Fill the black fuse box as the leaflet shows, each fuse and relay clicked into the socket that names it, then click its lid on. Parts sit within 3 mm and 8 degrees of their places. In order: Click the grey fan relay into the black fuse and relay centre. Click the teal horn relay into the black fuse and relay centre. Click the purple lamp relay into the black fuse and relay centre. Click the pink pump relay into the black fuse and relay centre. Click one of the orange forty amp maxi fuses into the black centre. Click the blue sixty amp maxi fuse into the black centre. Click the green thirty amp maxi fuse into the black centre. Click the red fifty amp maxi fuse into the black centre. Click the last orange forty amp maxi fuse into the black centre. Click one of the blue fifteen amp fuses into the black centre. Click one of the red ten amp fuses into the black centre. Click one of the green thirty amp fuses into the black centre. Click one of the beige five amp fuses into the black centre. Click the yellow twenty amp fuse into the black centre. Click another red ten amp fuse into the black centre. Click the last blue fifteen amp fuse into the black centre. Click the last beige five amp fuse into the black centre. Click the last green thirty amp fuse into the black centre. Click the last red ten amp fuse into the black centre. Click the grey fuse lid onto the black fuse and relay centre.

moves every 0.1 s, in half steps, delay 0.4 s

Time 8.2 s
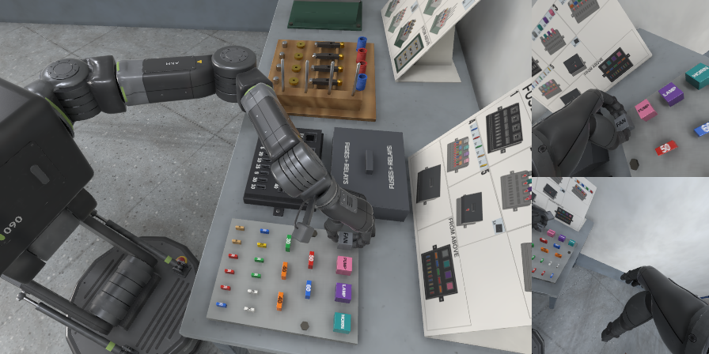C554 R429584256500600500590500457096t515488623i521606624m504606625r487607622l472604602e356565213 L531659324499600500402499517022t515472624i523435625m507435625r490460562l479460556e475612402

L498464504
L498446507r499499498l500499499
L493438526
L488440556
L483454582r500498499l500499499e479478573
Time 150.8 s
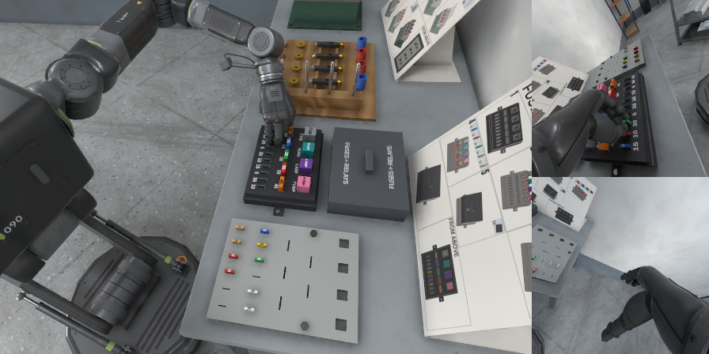C554 R429584256500600500590500457096t515488623i521606624m504606625r487607622l472604602e356565213 L494655393498599488483511598000t515460623i525444626m505446623r490457556l478458551e427598460

L496496498503528495500m500502500
Lt501499500
hold
Lm500501500
L497498500t500499500
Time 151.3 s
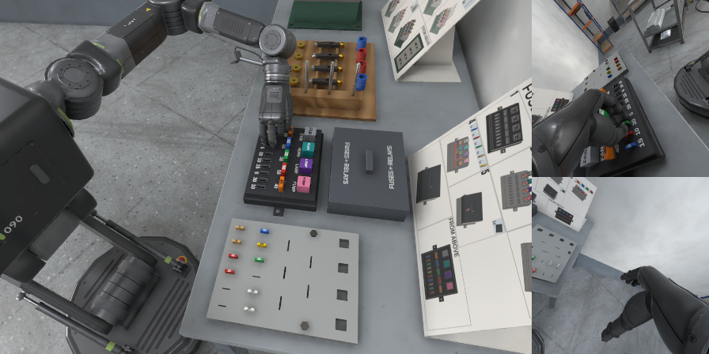C554 R429584256500600500590500457096t515488623i521606624m504606625r487607622l472604602e356565213 L493654393499600492514508599007t514463622i525441626m505442623r490457556l478458551e433603458

hold
hold
hold
hold
L497498500
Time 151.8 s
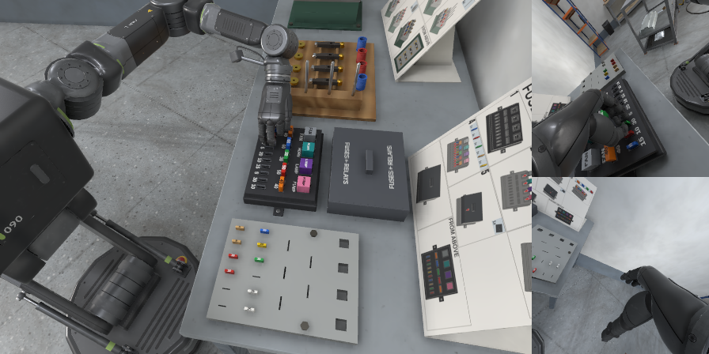C554 R429584256500600500590500457096t515488623i521606624m504606625r487607622l472604602e356565213 L493654393500600493517507598005t515463623i525441626m505444623r490457556l478458551e435604457

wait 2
L499500498t500499501
Lt500501502i498505500m501498503r500503510l501503509
Lt500504501i498507499m501496502
Li499508500
Lt501496499i499503498m501501499
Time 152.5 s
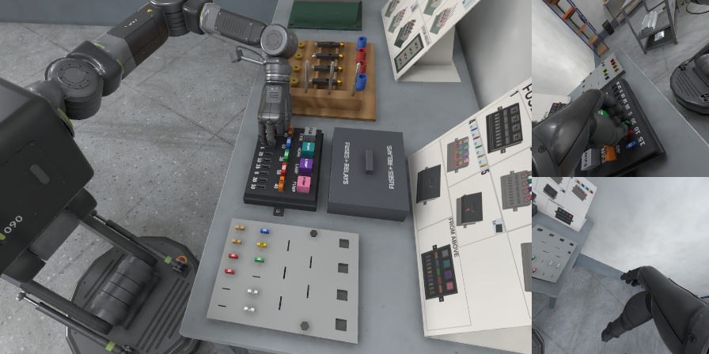C554 R429584256500600500590500457096t515488623i521606624m504606625r487607622l472604602e356565213 L493654393500600493517507598005t515463623i525441626m505444623r490457556l478458551e434604457

Lt502487497i499504498m500506498r500499498l500499498
Lt503480493i498507496m500509496r500500497l501500497
Li498509496l501499497
Li497511495m500507497r500500497l501499497
Lt502484494r500500497
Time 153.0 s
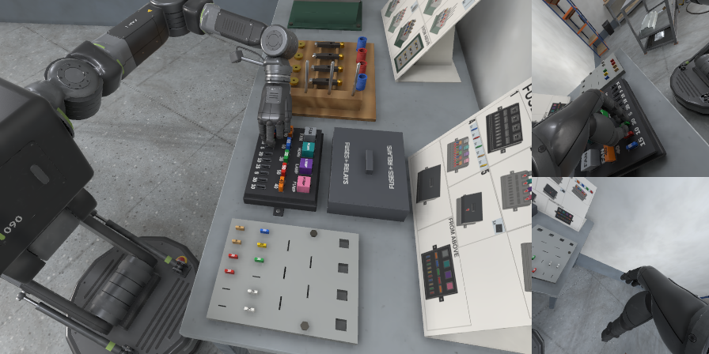C554 R429584256500600500590500457096t515488623i521606624m504606625r487607622l472604602e356565213 L493654392500600493517507598005t514464624i524447626m506441625r490460565l479461559e434604457

Ll500500498
Li498511496r500500497l500500498
hold
Lm499506497r500499497l500499498
hold
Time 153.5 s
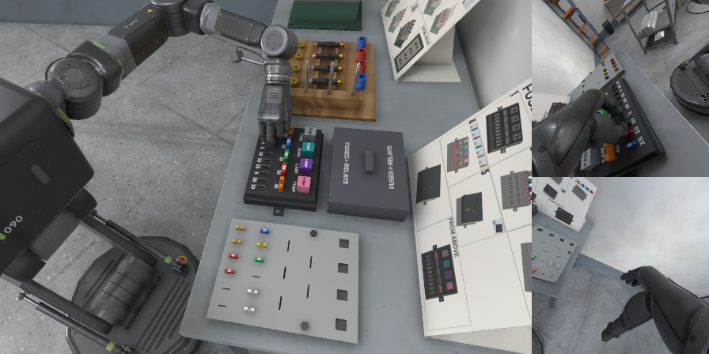C554 R429584256500600500590500457096t515488623i521606624m504606625r487607622l472604602e356565213 L493655393500600493517507598000t515460623i523445625m507445624r490460561l479460555e434604457

L499496498
Lr499499499l500499499
hold
hold
L498508501t502482492m499508496r500498499
L500518503t502481492i498512495
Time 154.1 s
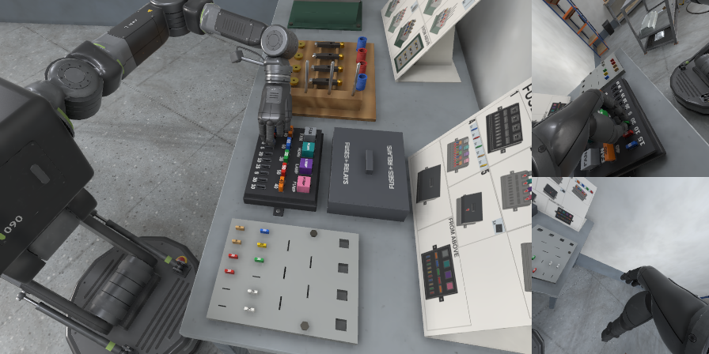C554 R429584256500600500590500457096t515488623i521606624m504606625r487607622l472604602e356565213 L493655393500600493517507598000t515460623i524445626m506445624r490459557l479459552e434604457

L500522503
L500524503
L500520503
hold
hold
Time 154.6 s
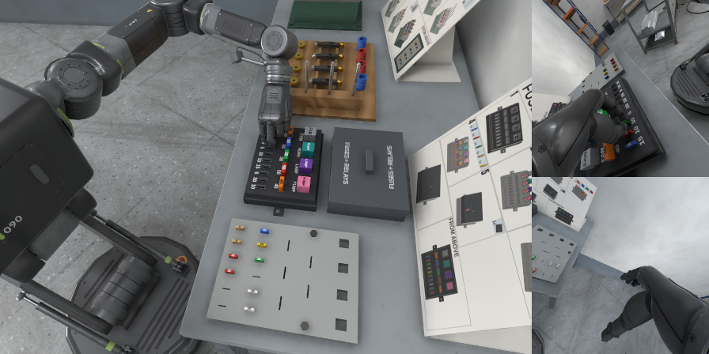C554 R428584256500600500590500457096t515488623i521606624m504606625r487607622l472604602e356565213 L493655393500600492517508598000t515460623i524445626m506445624r490457556l478458551e434604457

L500508500t501490497i498506498m500504499
L500498497t501500500i500501500m500501500
L499498496t500501500i500499500m500499500
L499496496t500501500i500498500m500498500
L498486494t499501500i500498500m500497500
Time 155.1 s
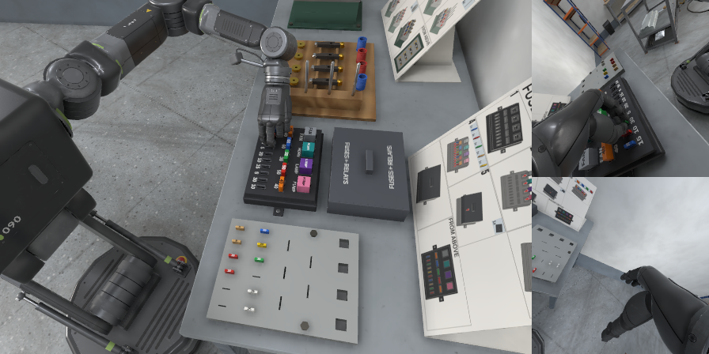C554 R428584256500600500590500457096t515488623i521606624m504606625r487607622l472604602e356565213 L493656393501600492517508598000t515459623i525446626m506445623r490457556l478458551e434604457

L497472490t499502500i500497500m500497500
L491466469t500501499m500499500
L484470444t500501499i500497500r500501501l500500501
L477482419t500502500m500500501r500502503
L473490404t500503501i499498500m500499501r500501503l501502505
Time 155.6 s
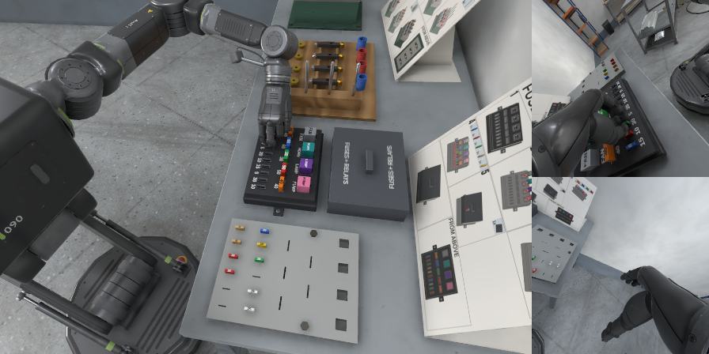C554 R429584256500600500590500457096t515488623i521606624m504606625r487607622l472604602e356565213 L493654392500600493517507598006t515463624i525443626m506442624r490457556l478458551e435604457

L470498398m500498501r500502506l500501503e540522473
L469500397r500500504l501503504e545522467
L469500397r500501503l501502503e547520466
L469500400r500500502l501501503e550526457
L472498400r500500502e553528451
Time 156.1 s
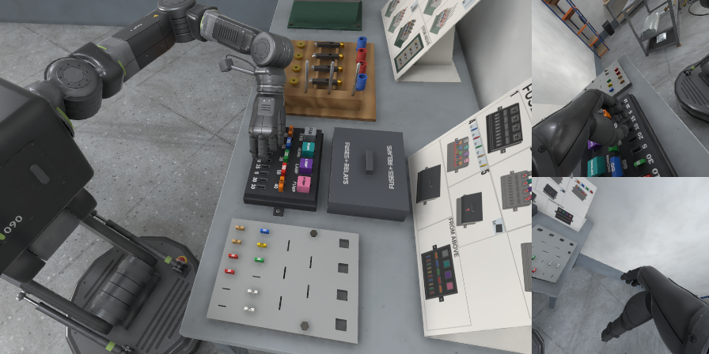C554 R429584256500600500590500457096t515488623i521606624m504606625r487607622l472604602e356565213 L488649375500600493517507598010t514466624i525440626m506441625r490458559l478460554e439607454

L472500400r500500502e553526445
L469504397r500500502l500500501
L471508403l500500501
L474514416
L479520435
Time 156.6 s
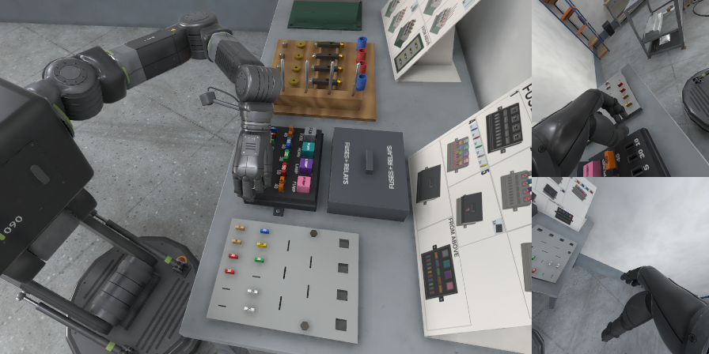C554 R429584256500600500590500457096t515488623i521606624m504606625r487607622l472604602e356565213 L481650348500600493517507598012t514467624i524439626m506440625r490459564l479461558e452613444

L486522463
L493522485t501501500
L498514497
hold
hold
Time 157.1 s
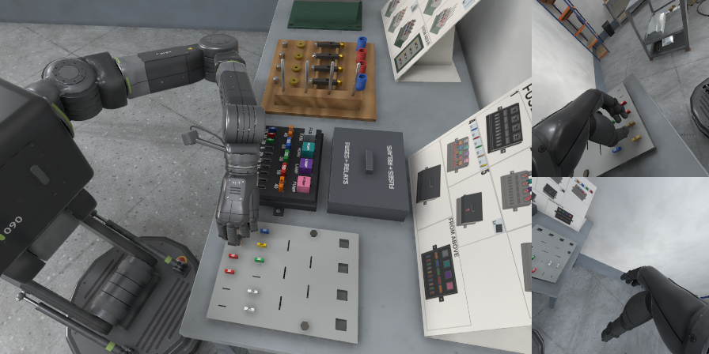C554 R429584256500600500590500457096t515488623i521606624m504606625r487607622l472604602e356565213 L474654327500600493517507598012t514467624i524439626m506440625r490459566l479461559e464620428

hold
hold
L500498503
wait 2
L498498501
hold
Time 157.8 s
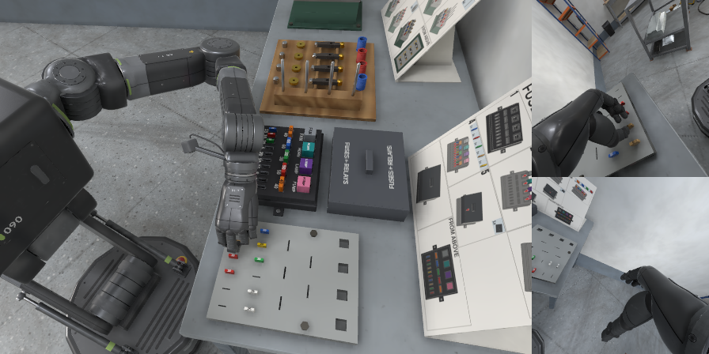C554 R429584256500600500590500457096t515488623i521606624m504606625r487607622l472604602e356565213 L474656326500600493517507598013t515468624i524439626m506440625r490459566l479461559e464621427

hold
L496504501
L496512501
L497516502
L498516501t500498500i499504499m500502500
L498512501t500496500i499506499m500505500
L497506500i500506500
L497502500t500496500i500504500m500505500
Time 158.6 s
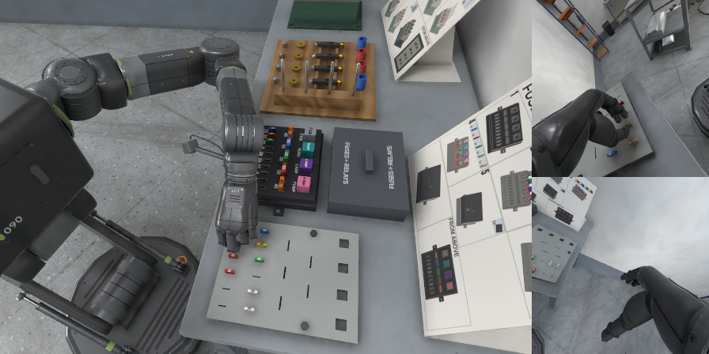C554 R429584256500600500590500457096t515488623i521606624m504606625r487607622l472604602e356565213 L474658326500600493517507598013t515468624i524439626m506440625r490459566l479461559e464622427

Lt500496500i500504500m500505500
Li500505500m500505500
L498498501t500498499i500501499m500501499
Lt500494497i499503498m500502498r500500499l500499499
L498494501t501489496i498504497m500503497r500500497l501500497
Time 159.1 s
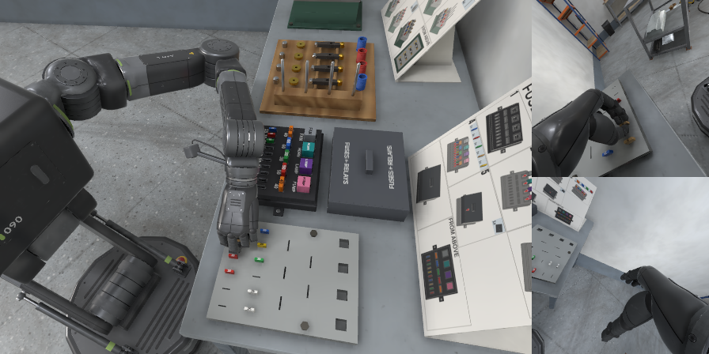C554 R429584256500600500590500457096t515488623i521606624m504606625r487607622l472604602e356565213 L474661326500600493517507598004t515464624i524445626m506444625r490459566l479461559e463623428

L498484501t501489496l501499497
L499466506t501490497m500504498r500500497
L502446512r500500497l501499498
L508440532i499505498l500500498
L516452562r500500497l500500498
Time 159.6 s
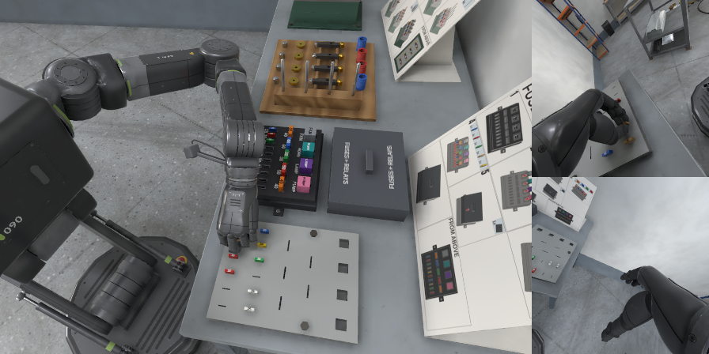C554 R429584256500600500590500457096t515488623i521606624m504606625r487607622l472604602e356565213 L474660326500600493517507598001t515463624i524446625m506446625r490459564l479461558e463623428

L523468587e459466564
L527484598r500499497l500499498
L530494602
L530498602
L528498603m499505498r499499498l500499498
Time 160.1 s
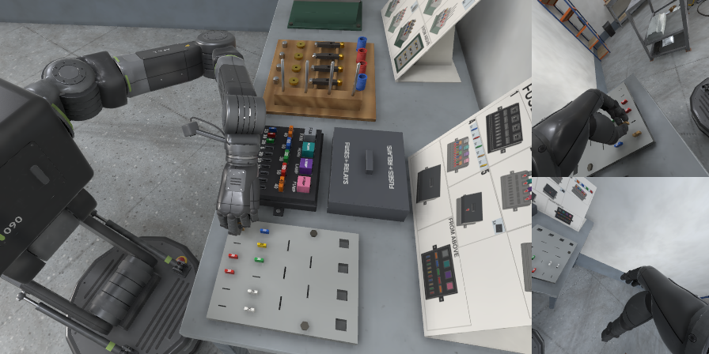C554 R429584256500600500590500457096t515488623i521606624m504606625r487607622l472604602e356565213 L476649333500600493517507598001t515462624i523446625m507446625r490459560l479460554e461618432

L528498603
L527500601
L528498600
L525502593
L523506577
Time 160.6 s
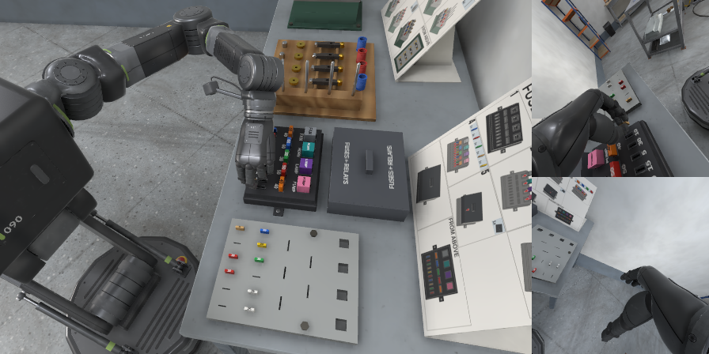C554 R429584256500600500590500457096t515488623i521606624m504606625r487607622l472604602e356565213 L484647359500600492517508598001t515462624i523446625m506446625r490458557l478459552e447611448

L516512556
L509514534
L501514514
L500506503
hold
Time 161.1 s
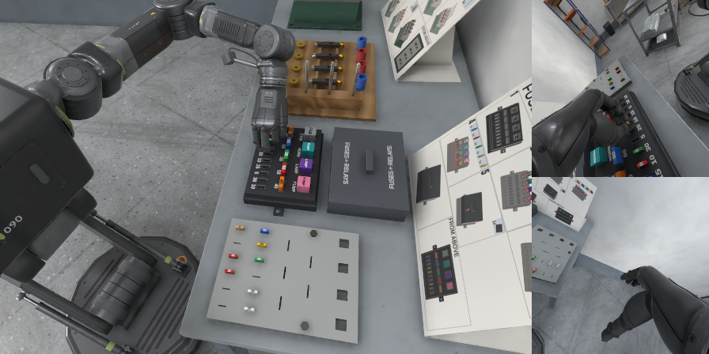C554 R429584256500600500590500457096t515488623i521606624m504606625r487607622l472604602e356565213 L491648383500600492517508598001t515462624i523446625m506446625r490458556l478458551e437605456

hold
hold
hold
hold
L498496497
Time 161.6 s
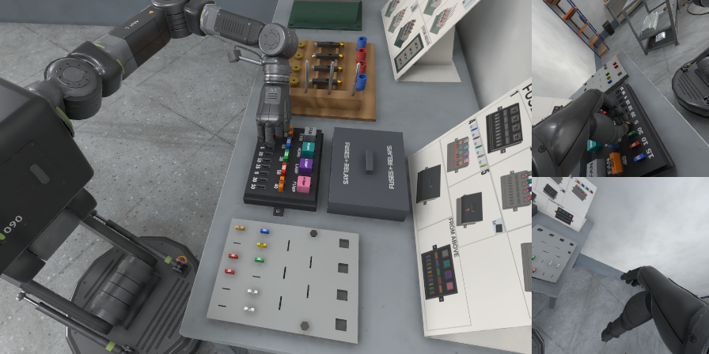C554 R429584256500600500590500457096t515488623i521606624m504606625r487607622l472604602e356565213 L492651388500600493517507598001t515462624i523446625m506446625r490458556l478458551e436605456

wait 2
L499498498
hold
L499500498t501489496i499506498m500505497r500499500
L497506500t502483494i498508497m500508496
L496510498500502500500i498509497
L496512498m499508496
L497510500t502483493
L498510501
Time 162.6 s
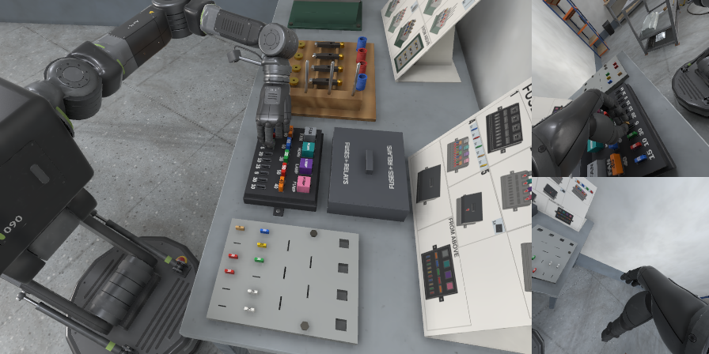C554 R429584256500600500590500457096t515488623i521606624m504606625r487607622l472604602e356565213 L492651388500600493517507598001t515462624i523446625m506446625r490458556l478458551e436605456

L498510501
L498510501
L498512501
L498512501
hold
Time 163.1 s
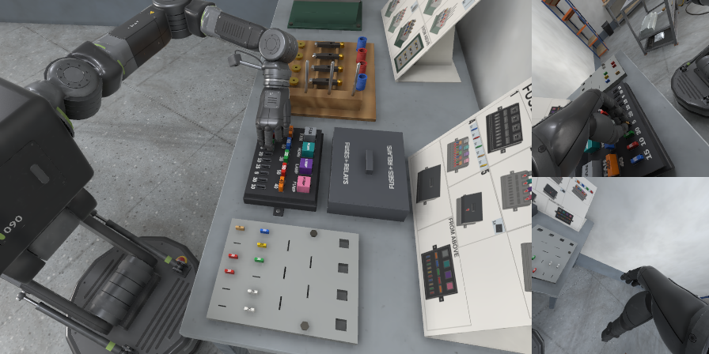C554 R429584256500600500590500457096t515488623i521606624m504606625r487607622l472604602e356565213 L492654388500600493518507598000t515461623i523446625m506446625r490457556l478458551e436605456

hold
L498514501t502483493i498510495m500509495
L500518503t502482492i498511495
L500520503t502481493
L500522503m499509496
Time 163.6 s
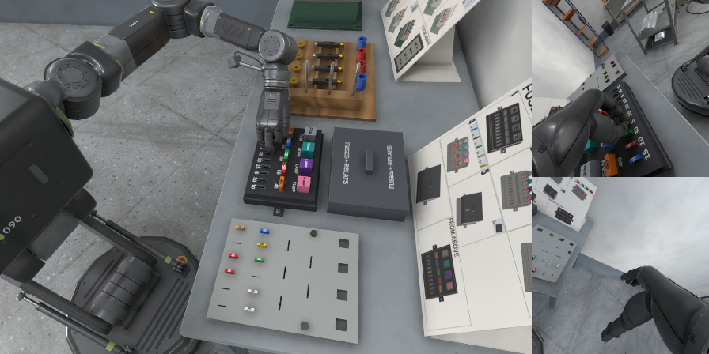C554 R428584256500600500590500457096t515488623i521606624m504606625r487607622l472604602e356565213 L492655388500600492518508598000t515461623i523446625m506446624r490457556l478458551e436605456

L500520503
hold
hold
L500508500t502485494i498508497m499507497
L500498497t501495498i499503499m500502499
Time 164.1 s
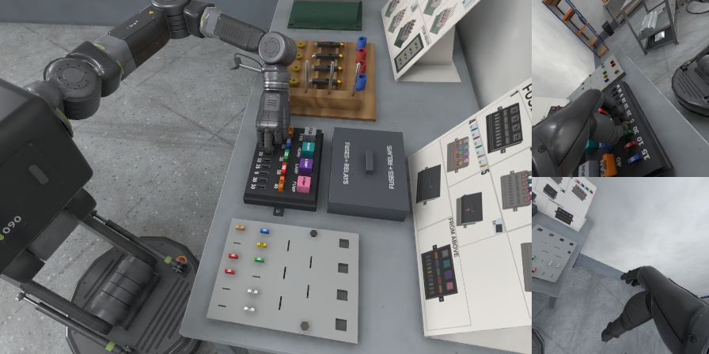C554 R428584256500600500590500457096t515488623i521606624m504606625r487607622l472604602e356565213 L492656388500600492518508598000t515461623i524447625m507447623r490457556l478458551e436605456

L502498496t500501500i500499500m500500499
L501496494t500501500i500499500m500499500
L498484494t499502500i500498500m500499500
L498470488t499502500i500498500m500498500
L497466464t499502500i500497500
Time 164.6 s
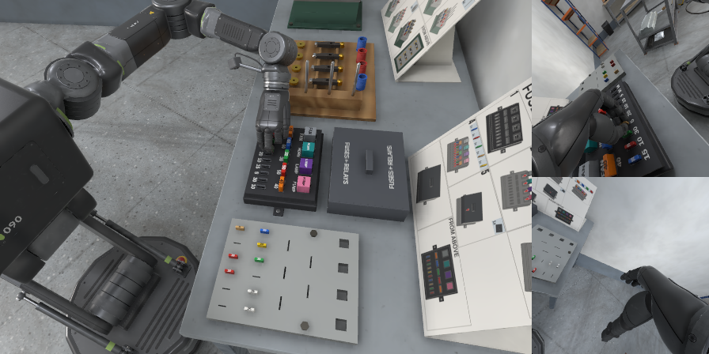C554 R429584256500600500590500457096t515488623i521606624m504606625r487607622l472604602e356565213 L492655388500600493518507598001t516462624i524446625m506446624r490457556l478458551e436605456

L495472435i500496500m500497500r500501501l500501501
L492484407t500502500m500497501r500502504
L493492391m500497501r500501503l501502505e556530458
L492498387i500499500r500501507l501501504e558524454
L492500387t500501501m500498501r500501505e559524448
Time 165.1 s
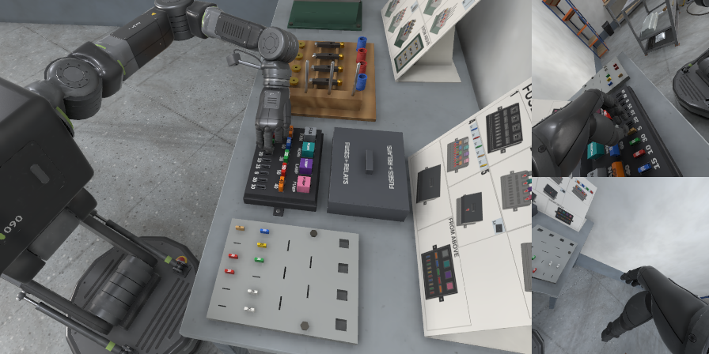C554 R429584256500600500590500457096t515488623i521606624m504606625r487607622l472604602e356565213 L492651383500600493518507598007t515465624i524443625m506443624r490457556l478458551e438606455

L490500388i500499500r500500504l500500502
L489500386r500500502
L490502385r500500502l500500502
L491506389
L493514404l500500502
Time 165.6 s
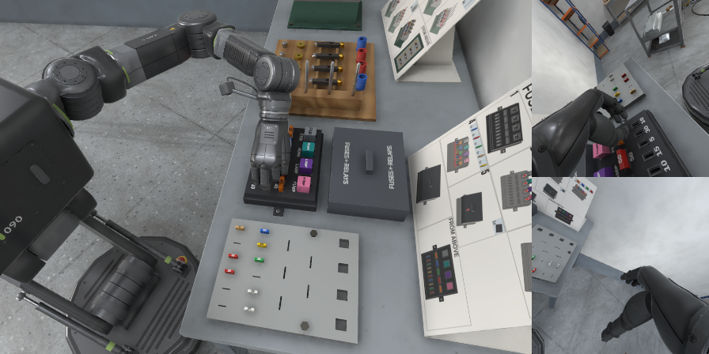C554 R429584256500600500590500457096t515488623i521606624m504606625r487607622l472604602e356565213 L490650355499600493518507598012t515467624i524440625m506440625r490460563l479460556e452613444

L493522427
L494524457
L498522481l501500501
L499514496
hold
